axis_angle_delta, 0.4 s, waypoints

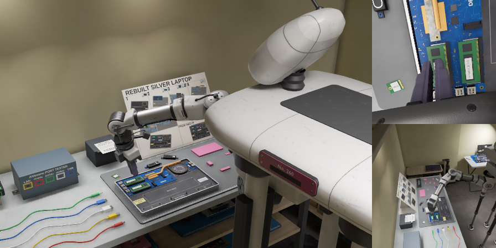R 824 59 62, 1 -23 -97, -100 -1 0, 5. Base. Camera -446 740 962, 73 -53 -44, -59 -81 0

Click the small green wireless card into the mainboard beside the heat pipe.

position: 1.2 0.3 0.8; rotation: -0.24 -0.03 0.97 16.9; gripper: 3.4
base: 0.0 0.0 0.0
